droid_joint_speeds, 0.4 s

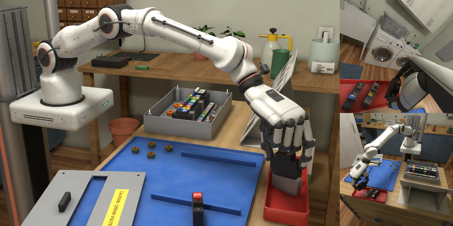R joints 18 60 43 -22 39 8, 918 -282 134, 12 -5 -99, 88 -47 13, 46, tips 21 20 177, 21 111 178, 9 64 89, -14 60 80, -31 60 72. Torso joints 578. Base. Camera 951 -1203 599, -32 87 -36, 94 34 -2

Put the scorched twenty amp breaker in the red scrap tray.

[0.02, 0.10, -0.13, 0.16, 0.01, -0.24, 0.78, 0.000, 0.000, 0.000, 0.000, 0.000, 0.000, 0.000, 0.000, 0.000, 0.000, 0.000, 0.000, 0.000, 0.000, 0.000, 0.000, 0.000, 0.000, 0.000]
